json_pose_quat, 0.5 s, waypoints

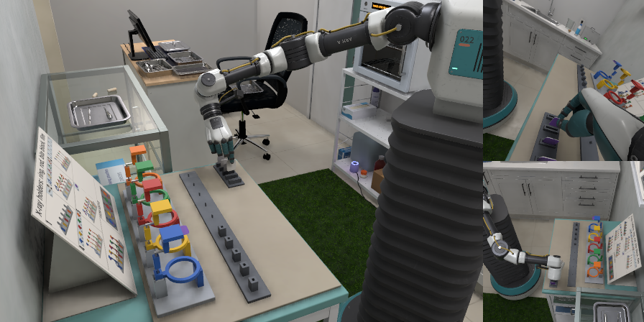R 297 -566 86, -8 19 -98, 63 77 10, 0, tips 15 42 124, 17 54 126, 7 45 63, -11 42 56, -22 41 51. Base. Camera 1158 151 686, -69 -54 -48, -61 79 -1
{"arm": {"position": [0.297, -0.566, 0.086], "rotation": [0.072, -0.330, -0.938, -0.077], "gripper": 0.000, "thumb": [0.015, 0.042, 0.124], "index": [0.017, 0.054, 0.126], "middle": [0.007, 0.045, 0.063], "ring": [-0.011, 0.042, 0.056], "little": [-0.022, 0.041, 0.051]}, "base": [0.000, 0.000, 0.000]}

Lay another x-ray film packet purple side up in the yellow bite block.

{"arm": {"position": [0.382, -0.523, 0.109], "rotation": [-0.042, -0.184, -0.975, 0.114], "thumb": [0.017, 0.054, 0.120], "index": [0.019, 0.041, 0.121], "middle": [0.007, 0.045, 0.062], "ring": [-0.011, 0.043, 0.056], "little": [-0.021, 0.041, 0.052]}, "base": [0.000, 0.000, 0.001]}
